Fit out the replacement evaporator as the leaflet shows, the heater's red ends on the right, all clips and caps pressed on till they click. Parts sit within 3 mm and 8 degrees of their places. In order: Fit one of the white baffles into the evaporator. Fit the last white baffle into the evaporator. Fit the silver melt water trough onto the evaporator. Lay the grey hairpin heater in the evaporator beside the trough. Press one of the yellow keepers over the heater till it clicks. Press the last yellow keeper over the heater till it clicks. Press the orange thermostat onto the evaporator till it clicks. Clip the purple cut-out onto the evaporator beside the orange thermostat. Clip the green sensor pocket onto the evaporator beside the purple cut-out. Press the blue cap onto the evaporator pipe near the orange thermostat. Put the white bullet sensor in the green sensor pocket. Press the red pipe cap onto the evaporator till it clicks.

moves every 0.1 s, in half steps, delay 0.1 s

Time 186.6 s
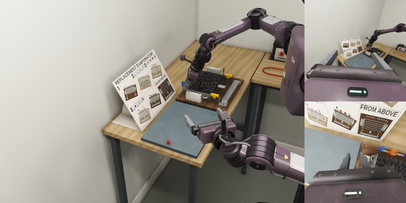C533 R535725621457590506514500599031e632640647 L538656469471507595596502529110e635672397

R468510397499476502500
R469510400499474502500
R469512400499474502500
R469512400499476502500
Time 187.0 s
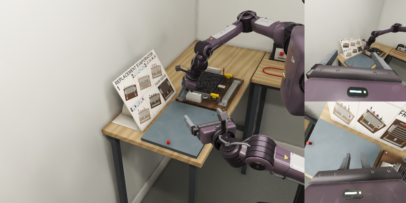C533 R528728598456590498495500600031e619641641 L538656469471507595596502529110e635672397

R470512398499476502500
R470514398499474502500
R469516400500474500500e434506443
R471518402500476500500
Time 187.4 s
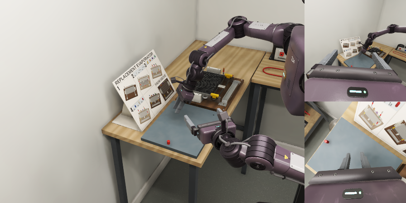C533 R521731575457590490476500597031e605644632 L538656469471507595596502529110e635672397

R471520402497476501500
R473524403497476501500
R475524410499478502500
R479526422499480502500
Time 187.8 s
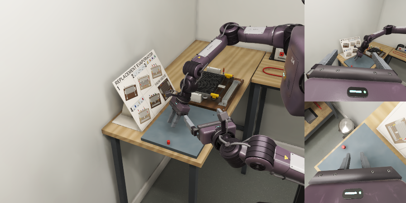C533 R514736554460590481459500591031e593647618 L538656469471507595596502529110e635672397

R482524438499484502500
R488522454499488502500
R495516471
R499506491500498500500
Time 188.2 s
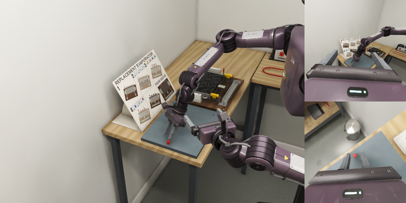C533 R510742540461589477449500586031e587650607 L538656469471507595596501529110e635672397

R502498501
hold
hold
hold
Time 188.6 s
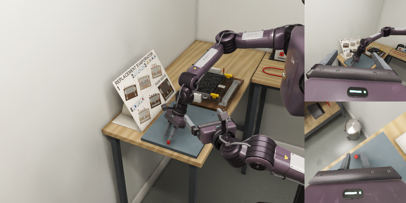C533 R510742540462589477449500586031e586651605 L538656469471507595596502529110e635672397

hold
R503498505
R504498508
hold
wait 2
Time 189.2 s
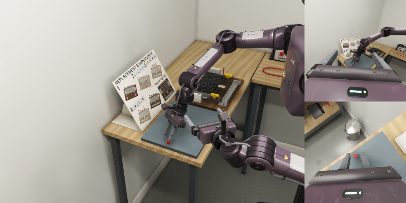C533 R510742540462589477449500586031e586651606 L538656469471507595596502529110e635672397

R503510499499498502500
R503522499
R504528501
R504528501
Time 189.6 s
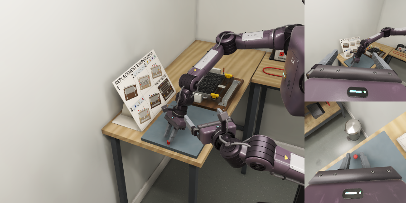C533 R510746540461589476448500585031e586652605 L538656469471507595596502529110e635672397

R504524501
R504518501
hold
hold
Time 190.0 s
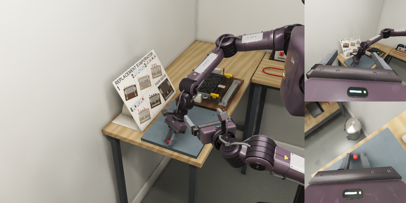C533 R510750540461589476448500585031e586655604 L538656469471507595596502529110e635672397

hold
R503498503500500500469
hold
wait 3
R502498501
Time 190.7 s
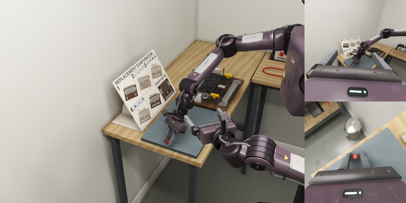C533 R510750540461589476448500585030e586655604 L538656469471507595596502529110e635672397

hold
hold
R504490506
R508476509499502502500
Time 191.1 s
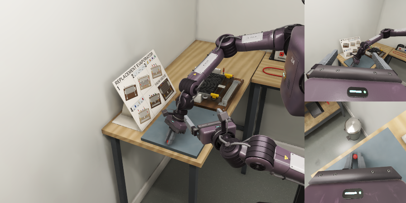C533 R510750540461589476448500585014e586655603 L538656469471507595596502529110e635672397

R512464521499506502500
R524460537500510500500
R535458555498516499500
R542458570498520499500
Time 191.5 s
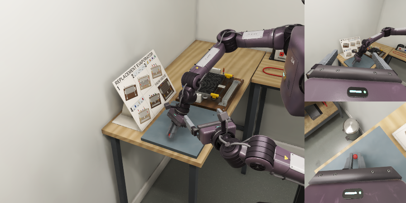C533 R512744544460589478452500588014e589652610 L538656469471507595596502529110e635672397

R549464581501524498500
R552470586500526500500e549478564
R554474587500526500500e552476561
R555478589501524498500
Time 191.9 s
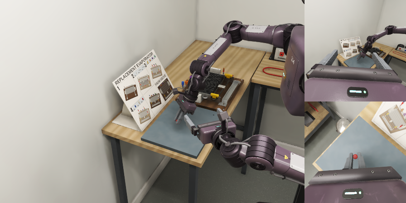C533 R524735564456589486470500596014e599647625 L538656469471507595596502529110e635672397

R555480589501526498500
R555484589500526500500
R555486591500526500500
R555486591500526500500
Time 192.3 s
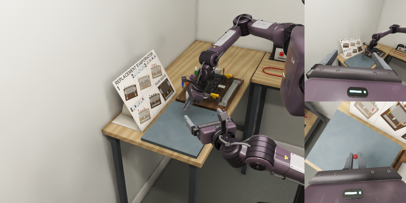C533 R535731583455589495489500599014e613644638 L538656469471507595596502529110e635672397

R556488592500526500500
R557490590500526500500
R557490590500526500500
R555492589500526500500
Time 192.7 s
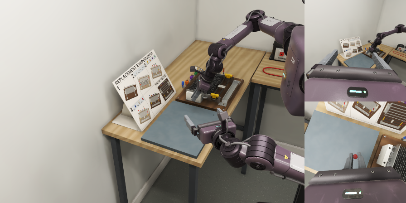C533 R547729603454589504510501600014e631642647 L538656469471507595596502529110e635672397

R555494589501526498500
R557494590501526498500
R557494590500526500500
R557496590500528500500
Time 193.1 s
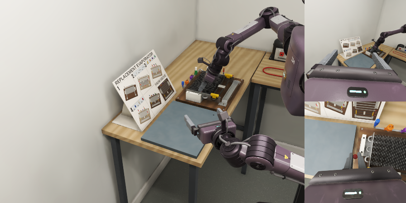C533 R559727623456589513529501596014e649640650 L538656469471507595596502529110e634672397

R557496590500526500500
R557496590500526500500
R557498590500526500500
R557500590502526501500e556496489
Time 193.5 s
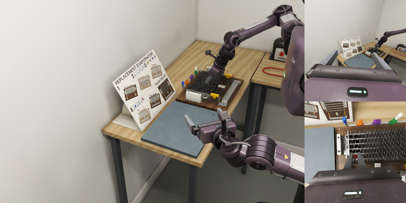C533 R572727643460589521548501588014e666638649 L538656469471507595596502529110e634672397

R557500590502528501500e550500487
R558500588500528500500
R560502589501526498500
R560504589501526498500
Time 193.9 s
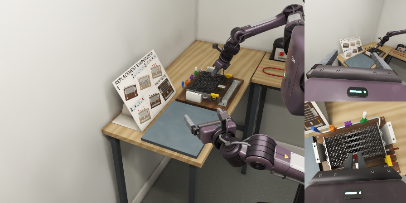C533 R584727663465589529565501576014e677637646 L538656469471507595596502529110e634672397

R558504588500526500500
R556506586500526500500e519502494
R552506580502524501500e514506494
R545506567502520501500
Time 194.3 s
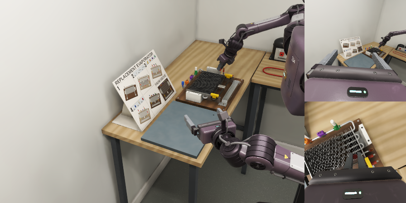C533 R596729682472589535579501562014e683636644 L538656469471507595596502529110e634672397

R539508555500516500500
R531508541500514500500
R519504525
R508500509
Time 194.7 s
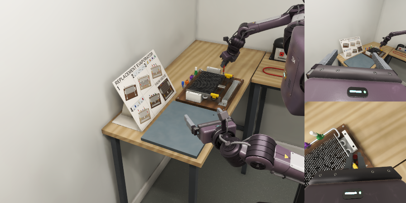C533 R603731694476589538585501552014e684636644 L538656470471507595596502529110e634672397

R503498499500502500500
hold
hold
R501506496
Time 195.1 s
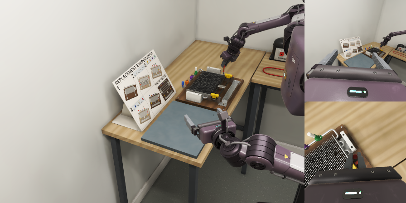C533 R604731694476589538586500551014e684636644 L538656469471507595596502529110e634672397

R502516494
R502518494
R501518496
R500520500
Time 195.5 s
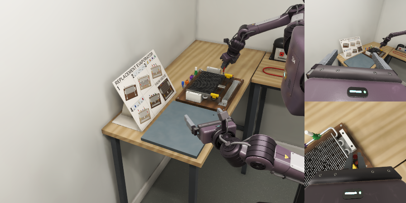C533 R604734694476589539586500551014e683636644 L538656469471507595596502529110e634672397

R500518500499498497500
R499524502497498497500
R499532502
hold
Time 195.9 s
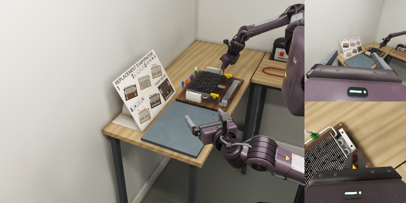C533 R604735694477589539586500552014e681636645 L539656468471507595596502529110e634672397

R499532502494500498500
hold
R499530502
R499528502
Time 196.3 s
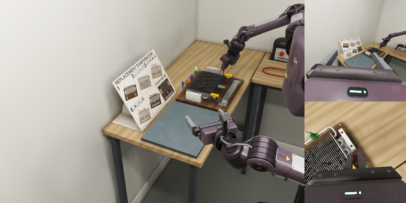C533 R604736694477589539586500551014e680636645 L539656468471507595596502529110e634672397

R499518502498500499500
R500508500500500500500
R500502500
R499498497
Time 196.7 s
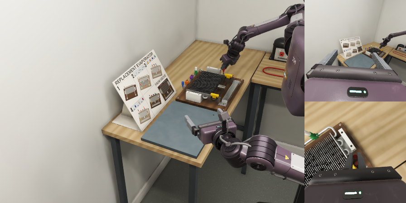C533 R604736694477589540586500551014e681636645 L539656469471507595596502529110e634672397

R499496497
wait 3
R499494497499500502537
hold
hold
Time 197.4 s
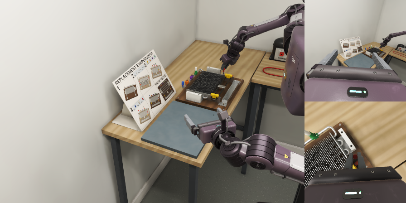C533 R604736694477589539586500551014e682636645 L538656470471507595596502529110e634672397

hold
hold
hold
R504500499
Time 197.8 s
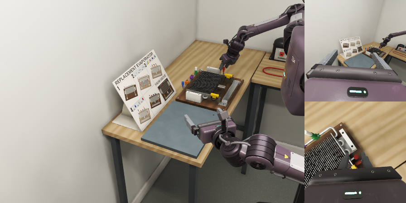C533 R603735694477589539586500551038e682636645 L538656469471507595596502529110e634672397

hold
R504488499
R503468499e514506494
R502448494
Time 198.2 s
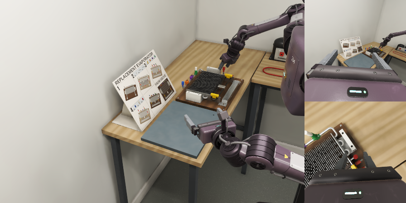C533 R604733694477589539586500551051e682636644 L538656470471507595596502529110e634672397

R501432485
R498422472
R495416456
R493426443e515504492
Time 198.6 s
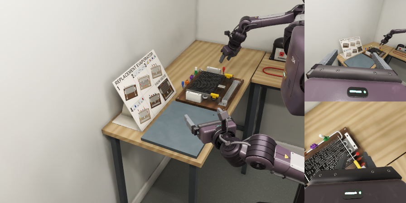C533 R603718690476589539586501551051e688636642 L538656470471507595596502529110e634672397

R493446437e509508497
R493466439501498498500
R496486448
R497498463
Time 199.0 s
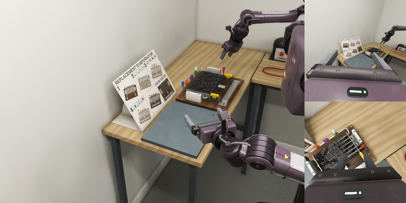C533 R602708677477589539586500552051e691636640 L538656469471507595596502529110e634671397

hold
hold
hold
R503498499
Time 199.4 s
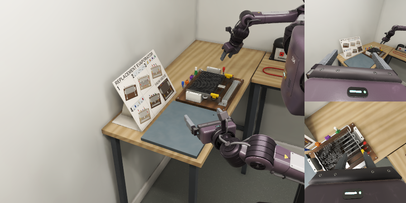C533 R601708674477589539586499552051e690636640 L538656469471507595596502529110e634671397

hold
hold
hold
hold
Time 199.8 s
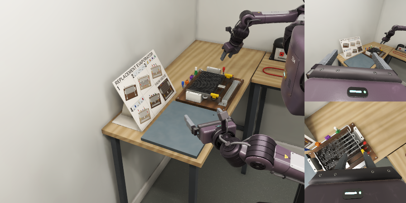C533 R601707674477589539586500552051e690636640 L538656469471507595596502529110e634672397

hold
hold
hold
hold
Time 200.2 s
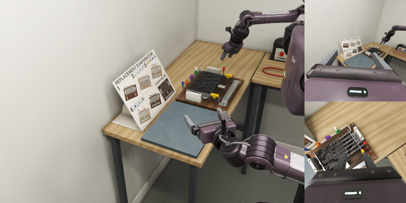C533 R601707674477589539586500552051e690636640 L538656469471507595596502529110e634671397

done
